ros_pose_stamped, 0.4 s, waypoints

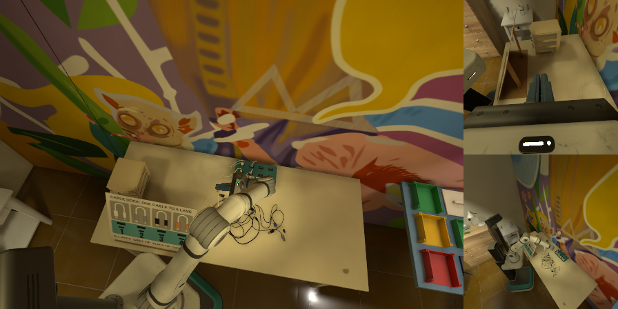R 540 114 1065, -40 77 -50, 89 46 0, 1. Base. Camera 173 -166 2194, 41 26 -87, 62 -78 6
pose: {position: {x: 0.5396, y: 0.1142, z: 1.0646}, orientation: {x: -0.452, y: -0.740, z: -0.258, w: 0.427}}
gripper: {position: 0.0013}
base: {forward: 0.0000, left: 0.0000, turn_left: 0.000}

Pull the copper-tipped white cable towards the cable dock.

pose: {position: {x: 0.6445, y: 0.0316, z: 1.0750}, orientation: {x: -0.525, y: -0.696, z: -0.294, w: 0.392}}
gripper: {position: 0.0000}
